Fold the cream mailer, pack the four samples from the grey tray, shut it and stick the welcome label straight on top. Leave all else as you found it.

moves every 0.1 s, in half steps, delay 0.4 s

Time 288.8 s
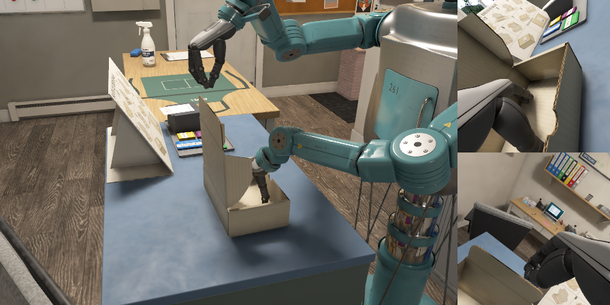C527 R489562463500599485404496471000t515541624i521551625m504549625e542553533 L511640464497600500591503459096t515509622i521394624m504394625e587581405

R486524496
R492524496
R496524498
R497524500 Lm500505501
R497524500
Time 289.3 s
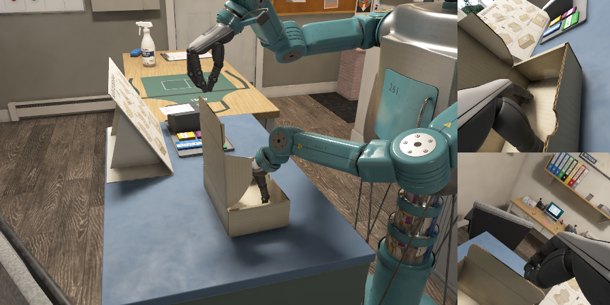C527 R488565463500599485404496471000t515541624i521551625m504549625e542554533 L511640464497600500591503459096t515509622i521394624m504394625e587581405

R504516502
R514512504m500501501
R518510506
R518512506500500497500
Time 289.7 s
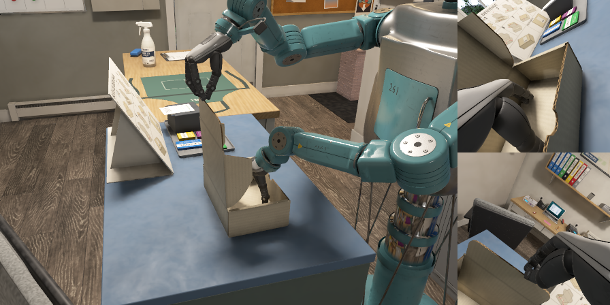C527 R487569462500599485404496471000t515541623i521551625m504549625e542557533 L511640464497600500591503459096t515509622i521394624m504394625e587581405

R518512506
R518512506e498508517
R518512506 Lt502498501
R518512506
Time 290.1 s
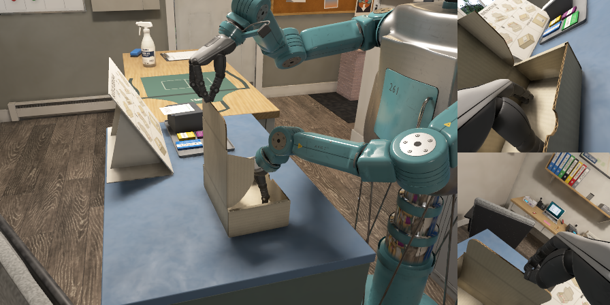C527 R490570463499599485404495471000t515541624i521551625m504547623e542559535 L511640464497600500591503459096t515509622i521394624m504394625e587581405

R518514506t500503499 Lm500505502
R521514507e498508517
R521518507
R521522507m500503502 Lt502499500
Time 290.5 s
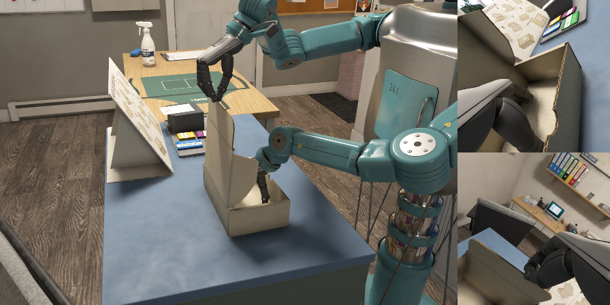C527 R494570465500599485404495471000t515541624i521551625m504547623e542560538 L511640464497600500591503459096t515509622i521394624m504394625e587581405

R519526505
R517532505500500500500t501513495i499491496m500501501
R512540503500500503500t503524490i498484493m500498500
R508548501498500504500t504529486i498482491m500495499
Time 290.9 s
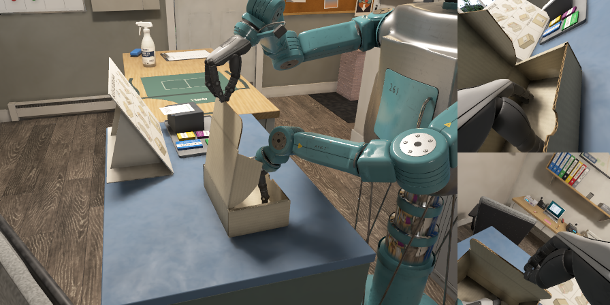C527 R498571466500599485404495471000t515541624i521551625m504546622e541562541 L511639464497600500591503459096t516509623i521394624m504394625e587581405

R503558498498502507500
R500562497496502511500m501495499 Lm501506501
R500556500494504515500t505525488i498484492
R502552499494504518500t504522490i498486493m501499499
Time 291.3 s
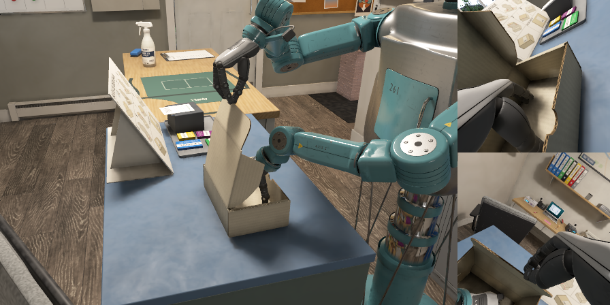C527 R503574467497599484405492471000t515542623i522548624m504544621e542566544 L511639464497600500591503459096t515508623i521394624m504393625e587581405

R498548497494502518500i498484493m500498499 Lm500506502
R495546497494502518500t503524489i498483492
R486544496495502519500t503524488m500497498
R481540495494502518500t504525488i497482491
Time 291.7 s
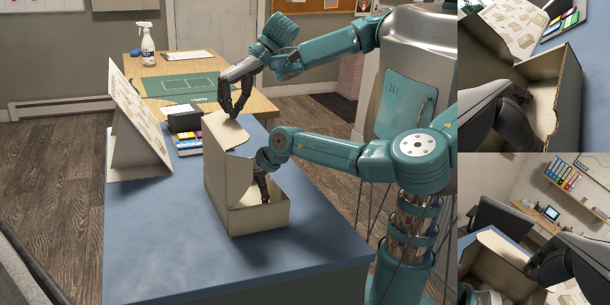C527 R503583467490598482405485473000t515544623i521550625m505544622e544573547 L511640464497600500591503459096t516509623i521394624m504394625e587581405

R482526496496502511500t504525487i498481490m500495497e506512511
hold
hold
R496506501m501495498
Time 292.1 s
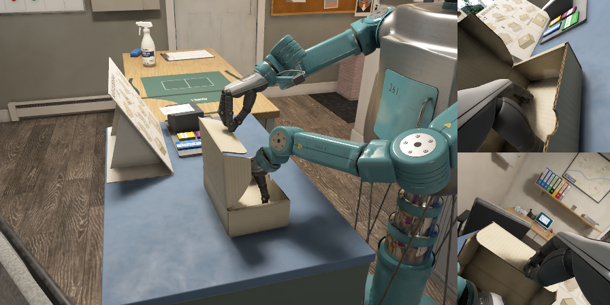C527 R502591466476595478408471475000t515545623i521550625m505545623e547580551 L511639464497600500591503459096t516509623i521394624m504394625e587581405

Rt504521489i499484492m501497498
Rt503513493i500489495m501499499
R497500502502500499500t502508496i501493497m500501501 Lt500488503i500508501m500506500
R507484505503500490500t501495500i501505501m499512504 Lt499484502i500513501m500510500
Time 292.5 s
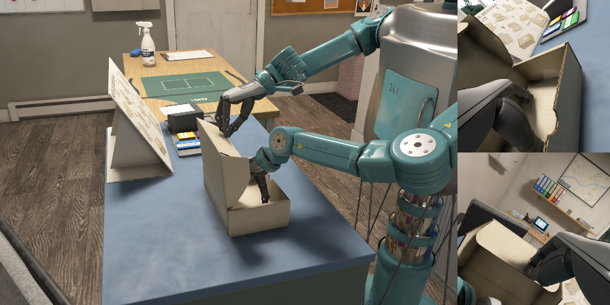C527 R500594466471593476409466476000t513546623i521550625m503546623e548582552 L511639464497600500591503459096t516509623i521394624m504394625e587581405

R515466506506498482500t499472502i500526503m498531505 Lt499483502i500515501m500512500
R511454504507498479500t499460502i501538502m498541503 Li500512500m500514501
R503448500507496479500t500464501i500532500m498535500 Li500506500m500514501
R493448498507496479500t500480499i499518498m501520497 Lt501492501i500506500m500514501
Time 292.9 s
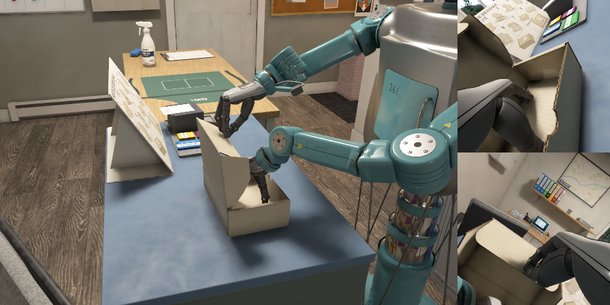C527 R500594466471593477409466476000t514545622i523549625m504547623e548582552 L511640464497600500591503459096t516509623i521396625m504394625e587581405

R490446497506498482500t501493499i498506498m503507498 L503512495e500496497
R490444497504498486500m502500500 L505476493m500512501e496480488
R491448502504498489500m501498500 L507436492500498497500t500493500m500506500e495468478
R497464522507494487500 L512404493501494502500t500495500i500501500m500504500e498460468
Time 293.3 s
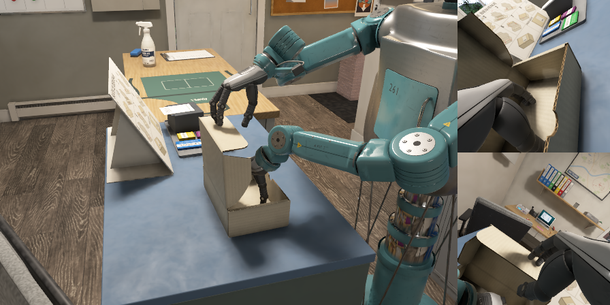C527 R503584467486597481406481473066t514507625i523587627m501589627e544573547 L511639464498600500591501459082t514503624i521410625m504402625e586581405

R503486549510492484500 L528404488501488502500t500499500m500501500
R507508576510492490500t500501501i499499500m501499500 L551420477501480504500t500490500i500508500m500505500
R512522590509490498500 L571436467502474506500t500498500i500501500m500501500
R516528597508490501500m500499500 L580444462503470508500
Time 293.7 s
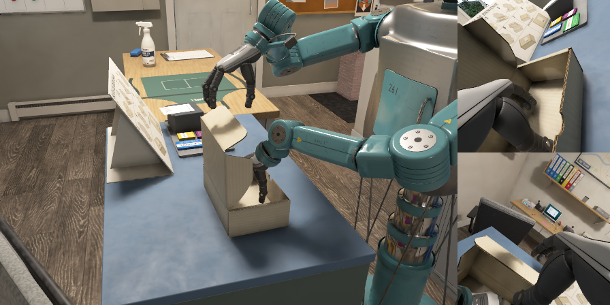C527 R502573467496599484405492471072t515503624i522590626m504591625e542564544 L512631463499600500592501460067t515495624i521414625m504412625e586575401

R517528599508490501500 L578448456502472506500
R514528598510490503500e522516595 L559460436501478504500
R514528598510488503500 L538476416500484503500
R514528596508488501500 L521486401500490500500e563476438
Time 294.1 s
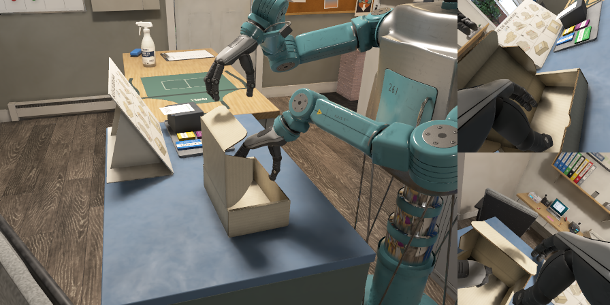C527 R503574481502599490406499465071t515504624i521590626m504590625e542566554 L521617459496600501596504471057t515489624i521418625m504416625e590573393

R514526588507490502500 L513492398499494498500e565470441
R508516555 L507494395500496500500
L507494395500496500500
R500502500502500499500 L507496395
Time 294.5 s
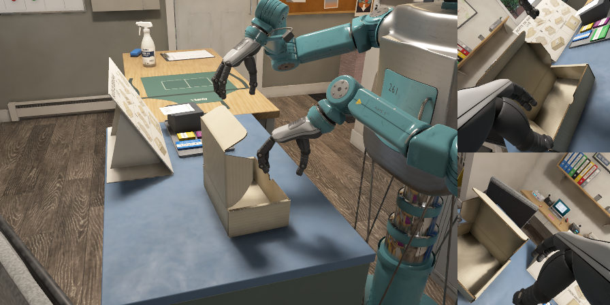C527 R507580504500600497410499457070t515504625i521590626m504589625e549571578 L534608444491600501599509488061t515491624i521415625m504415625e604569377

L507496405499496498500
L503496442
R500500500
hold
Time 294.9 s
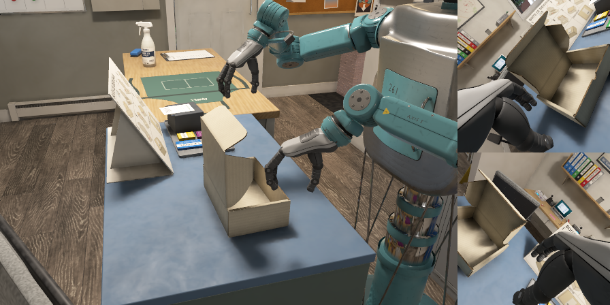C527 R509583514499600499411499454070t515504625i521590626m504589625e552572585 L535606425491600501599509491062t515491624i521415625m504415625e615565369

L500502500
hold
hold
hold
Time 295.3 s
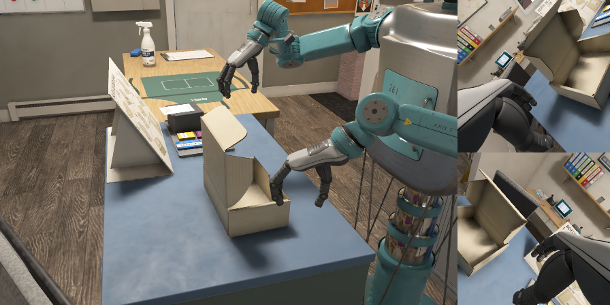C527 R509583514500600500411500454070t515504625i521590626m504589625e552572585 L536605412491600500599509493062t515491624i521415625m504415625e622563365

R500500500 L501500502
hold
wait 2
B500496503
B501486511
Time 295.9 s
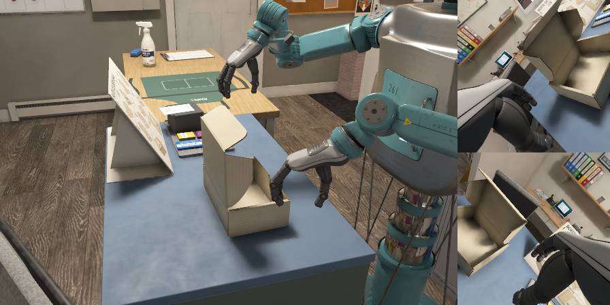C527 R509583514500600500411500454070t515504625i521590626m504589625e552572585 L536606413491600500599509493062t515491624i521415625m504415625e622563365

R501500502 B503473521
L498500504500500500500 B504461530
B505450538
B506443544
B507439548
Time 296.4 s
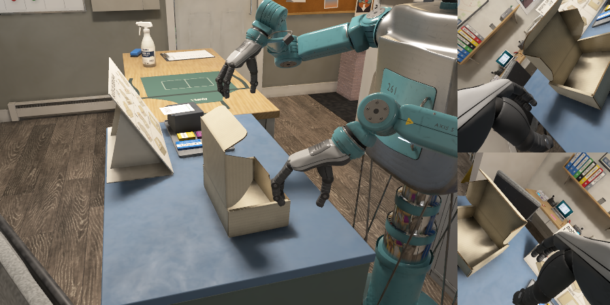C527 R507583514500600500413500451070t515504625i521590626m504589625e547572587 L537606414491600500600509496062t515491624i521415625m504415625e625563370

B507439548
B507441547
R500500500 B507446543
B505454536
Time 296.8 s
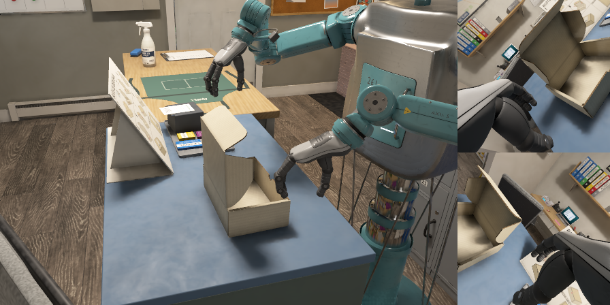C527 R496583519500600500420500441070t515504625i521590626m504589625e527572596 L539606423491600499599509509062t515491624i521415625m504415625e632563391

B504465527
B502478518
B501491508
hold
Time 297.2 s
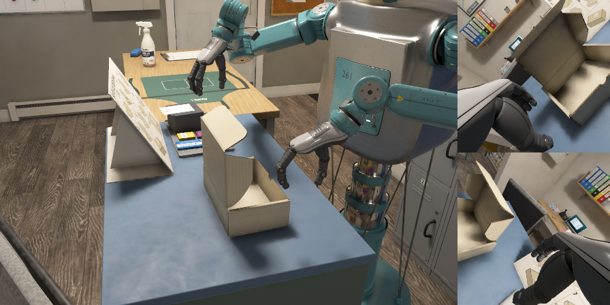C527 R486583522500600499427500431070t515504625i521590626m504589625e510572601 L540606432491600498598509520062t515491624i521415625m504415625e636563408

hold
hold
hold
hold
